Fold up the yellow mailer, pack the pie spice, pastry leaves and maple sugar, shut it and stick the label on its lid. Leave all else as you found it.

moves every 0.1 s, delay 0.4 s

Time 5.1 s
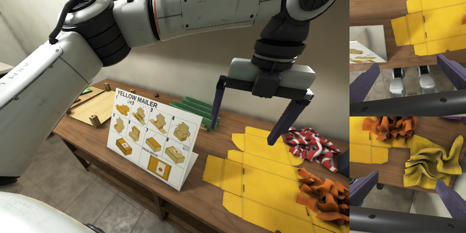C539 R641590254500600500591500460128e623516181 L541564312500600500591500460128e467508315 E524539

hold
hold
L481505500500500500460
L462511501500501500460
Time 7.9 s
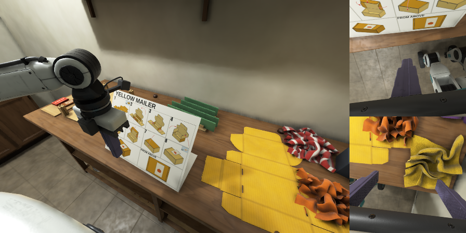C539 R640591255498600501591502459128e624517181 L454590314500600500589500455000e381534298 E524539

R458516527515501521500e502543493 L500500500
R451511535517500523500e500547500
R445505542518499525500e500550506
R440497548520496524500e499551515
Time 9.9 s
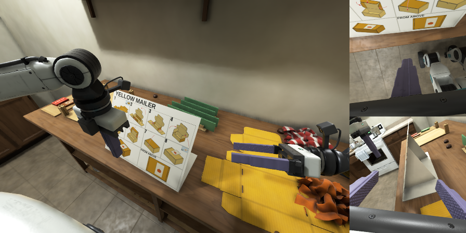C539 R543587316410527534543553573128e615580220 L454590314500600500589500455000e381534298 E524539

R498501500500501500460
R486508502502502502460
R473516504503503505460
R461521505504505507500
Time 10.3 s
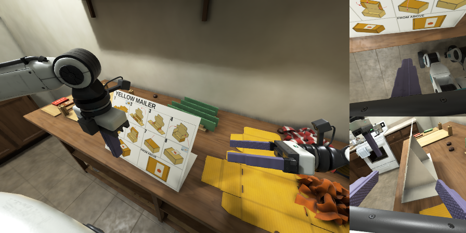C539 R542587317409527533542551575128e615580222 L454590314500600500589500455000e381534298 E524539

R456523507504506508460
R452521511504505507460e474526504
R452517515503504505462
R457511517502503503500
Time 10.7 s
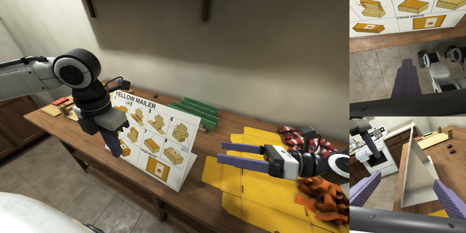C539 R534591318409521537542550575106e612584221 L454590314500600500589500455000e381534298 E524539

R466506516501502502500
R481503509
R494501503500501500500
hold
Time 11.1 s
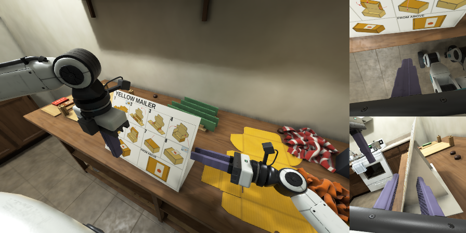C539 R511600324411510544542550575039e598597225 L454590314500600500589500455000e381534298 E524539

R501500500500500500460
hold
R500500500
hold
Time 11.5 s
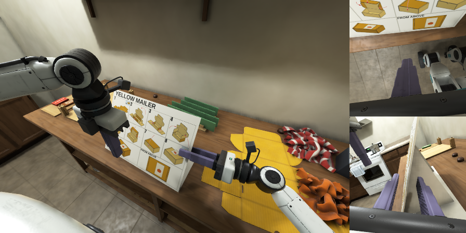C539 R505601327411509545543550575039e594599227 L454590314500600500589500455000e381534298 E524539

hold
hold
hold
hold
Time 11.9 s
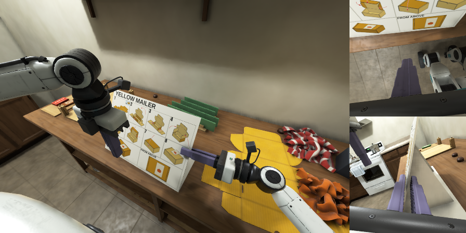C539 R506600327411509545543550575002e594599227 L454590314500600500589500455000e381534298 E524539

R493500510
R486500521
R479500529500499500500
R477500532
R476500533499499500500
R477500534e474489533
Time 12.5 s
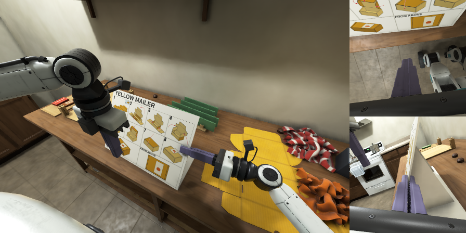C539 R503601330411509545543550575002e593599229 L454590314500600500589500455000e381534298 E524539

R477500534500500500500e472487532
R478500533500500500500
R480499529
R483499524499500500540
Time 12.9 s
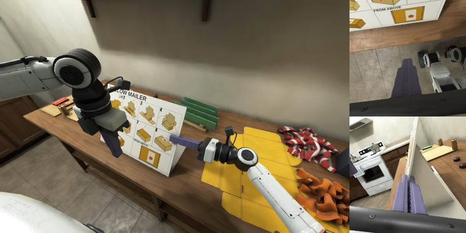C539 R492601345410509542541550576002e579596246 L454590314500600500589500455000e381534298 E524539

R491499514500500500540
R497500505500501500540
R501500501500501500540
R501500500500500500540
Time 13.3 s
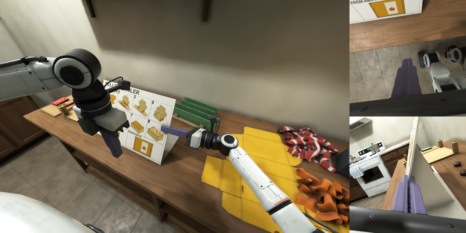C539 R484600357409509541540550577002e569591256 L454590314500600500589500455000e381534298 E524539

hold
hold
hold
R500500500
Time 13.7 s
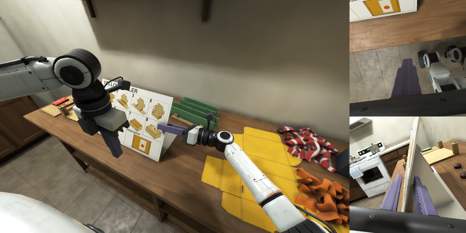C539 R482600359409509541540550577036e565589259 L454590314500600500589500455000e381534298 E524539

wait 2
R518500490
R537500481
R545501477e539511475
R540500479500500500500e534507477
R524501487e519504486
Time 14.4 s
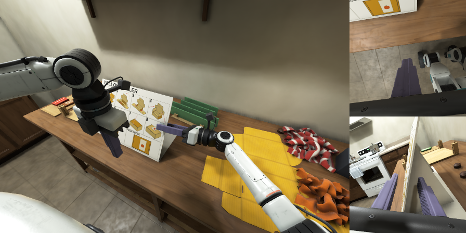C539 R483600359409509541540550577043e565589259 L454590314500600500589500455000e381534298 E524539

hold
hold
R499500500
hold
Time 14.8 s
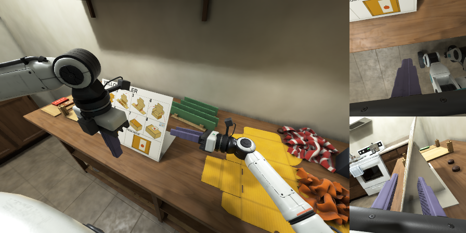C539 R499601350410509542541550576043e580593250 L454590314500600500589500455000e381534298 E524539

R501501498499499499500
R503503495497498497500
R506506491495496494500
R511509487491495491500
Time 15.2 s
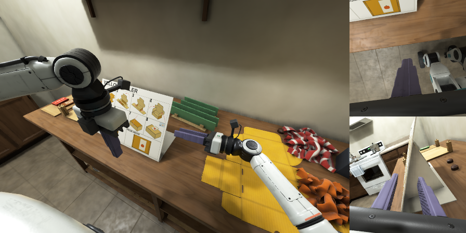C539 R501600349409509541540550577043e581593249 L454590314500600500589500455000e381534298 E524539

R518514483487495488500
R526519479484495484500
R537524476481497481500
R549526475478501478500
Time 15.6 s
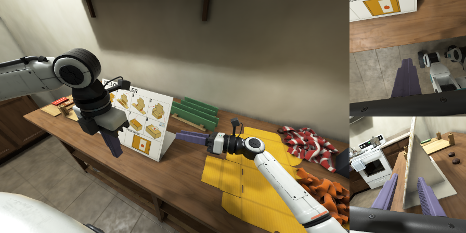C539 R503602346409517537540552575043e584591249 L454590314500600500589500455000e381534298 E524539

R562527473476505475500e533463496
R573525472476510473500e533460493
R582520471476516472500e531460489
R587515470477520473500e528461486
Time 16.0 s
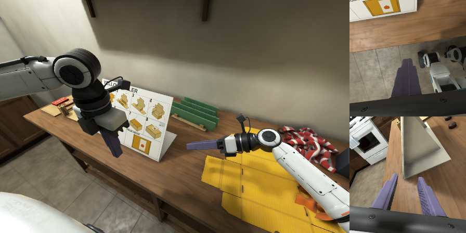C539 R517611337416548524551559563043e595582249 L454590314500600500589500455000e381534298 E524539

R589508469480523474500e525463483
R586502468483524475500e521467482
R579497468486524478500e517471482
R569494471489523481500e513475484
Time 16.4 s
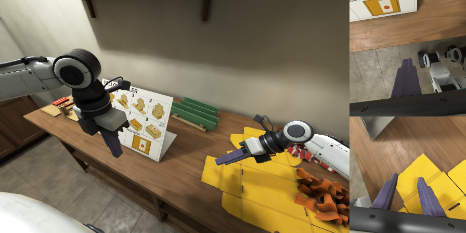C539 R555622323451586513586545523043e613562244 L454590314500600500589500455000e381534298 E524539

R557492474491521484500e510480485
R543493479494516487500e507487488
R528494485496511491500e504491493
R515497492498506495500e502495496
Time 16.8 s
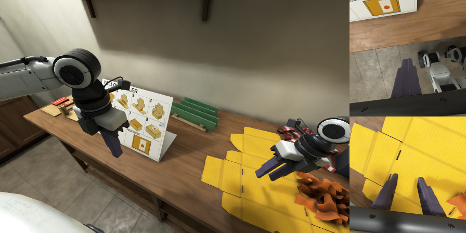C539 R586622311482598506597519486043e620551237 L454590314500600500589500455000e381534298 E524539

Re501497498
hold
hold
hold
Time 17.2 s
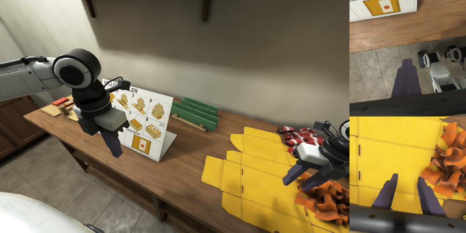C539 R603619303499600501593501464043e623545231 L454590314500600500589500455000e381534298 E524539

E495502
E476510
R500500500 E447522
E422531
E415534
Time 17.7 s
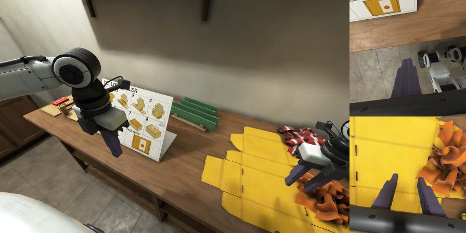C539 R603618303500600500593500464043e624544231 L454589314500600500589500455000e381534298 E524539

E431528
hold
hold
hold
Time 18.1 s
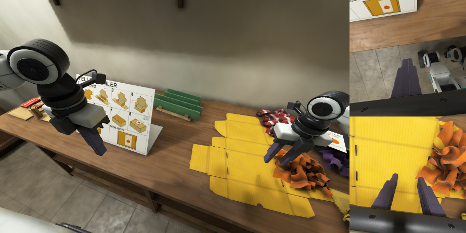C543 R589617321500600500598500481043e622542254 L440588305500600500596500471000e371532276 E514543

hold
hold
hold
hold
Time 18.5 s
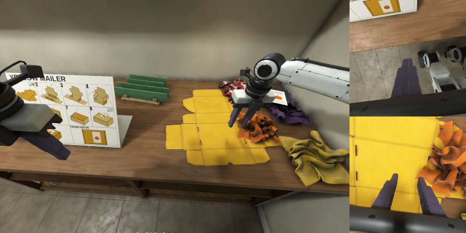C549 R565615340500600500600500505043e613540283 L424586291500600500600500495000e364530246 E500549

R500502500500500500460 L515505509e506491518
R500504500500500500460 L531510518500499500500e514489539
R500506500499500500460 L542513525500498501500e522491553
R500506500 L548516527500498500500e531491557
R500506500 L551517528500498499500
R500507500500500500475 L551517529501498499500
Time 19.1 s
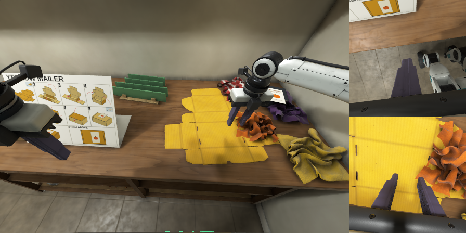C549 R565615341500600500600500505043e613541284 L426587292500600500600500495000e365529249 E500549

R500507500 L551517529501498499500
R500506500 L552517529501498499500
R500505500 L552516529501498499500
R500506500 L551516529501498499500e550505531
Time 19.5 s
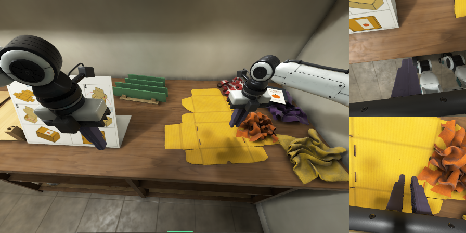C549 R564618341500600499600500505003e612542284 L446594303499600499600501498000e378525273 E500549

R500506500 L551516529501498499500
R500506500 L551517529501498499500
R500506500 L549520529501498499500
R500506500 L548524529
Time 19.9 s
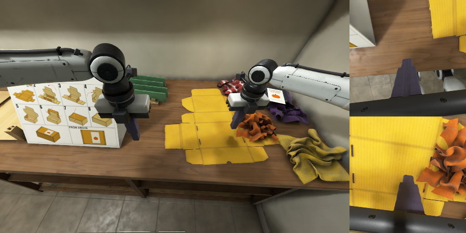C549 R564621341500600499600500505000e612543284 L468601316499600499600501501000e398528292 E500549

R500506500 L545530528501499499500
R500506500 L541534527e551519503
R499506500 L535533524502500500500
R499506500 L528528519
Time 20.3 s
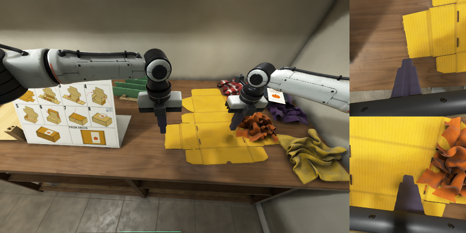C549 R564624341500600499600500505000e611544284 L490609328500600499600500504000e421532302 E500549

R500511500 L515525511
R500516500 L504521505
R500518500 L500518502
R500515500 L500515501
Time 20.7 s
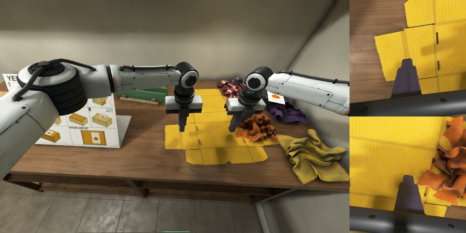C549 R564627341500600500600500505000e611545284 L508624339499600499600501505000e444541304 E500549

R500508500 L500508501
R500504500
hold
hold
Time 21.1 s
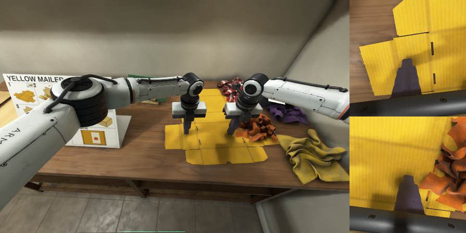C549 R564633341500600499600500505000e610548284 L512633342500600500600500505000e451548302 E500549

R494505494 L493506496
R487505488500501500500 L486506492500501500500
R481505482499502500500 L479506487499502500500
R478505478499503500500 L475506484499503500500
R475505476499503501500 L472506482499503501500e468494502
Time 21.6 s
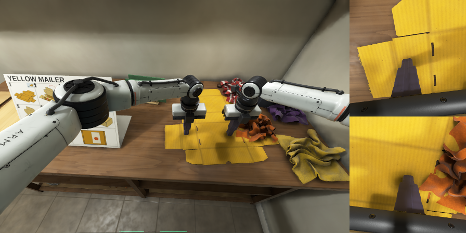C549 R564634341500600500600500505000e610549285 L512634342500600500600500505000e452549302 E500549

R473505474499503501500e497503503 L470506480499503502500e468494500
R471505473499503500500 L468506479499503501500e468497499
R470505472499503500500 L467506479499503501500
R471505471499503500500 L468506480498503501500
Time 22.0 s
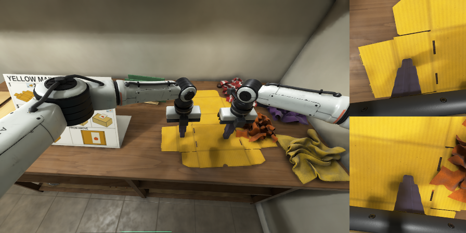C549 R557634335501600501600499503000e610550285 L506634338501600501600499502000e441548303 E500549

R501500503500500500510 L506501505500499500500
R502500502500500500505 L516501513500498501500
hold
hold
